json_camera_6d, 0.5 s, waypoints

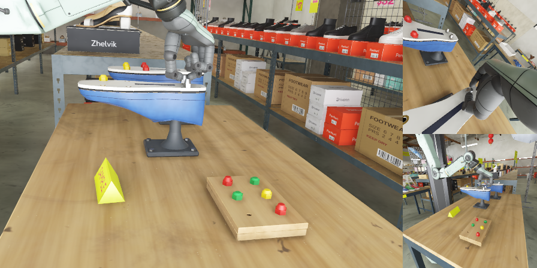R -37 -122 861, -7 96 29, 70 -16 70, 8, tips 22 37 129, 23 76 131, 8 52 89, -13 48 79. Base. Camera 297, 6 -96 -29
{"arm": {"position": [-0.037, -0.122, 0.861], "rotation": [-0.710, -0.246, 0.659, 0.701, -0.161, 0.695], "gripper": 0.008, "thumb": [0.022, 0.037, 0.129], "index": [0.023, 0.076, 0.131], "middle": [0.008, 0.052, 0.089], "ring": [-0.013, 0.048, 0.079]}, "base": [0.000, 0.000, 0.000]}

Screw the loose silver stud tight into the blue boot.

{"arm": {"position": [-0.036, -0.123, 0.862], "rotation": [-0.920, -0.172, 0.352, 0.386, -0.245, 0.889], "gripper": 0.007, "thumb": [0.023, 0.037, 0.129], "index": [0.023, 0.076, 0.131], "middle": [0.008, 0.053, 0.089], "ring": [-0.013, 0.048, 0.079]}, "base": [0.000, 0.000, 0.000]}
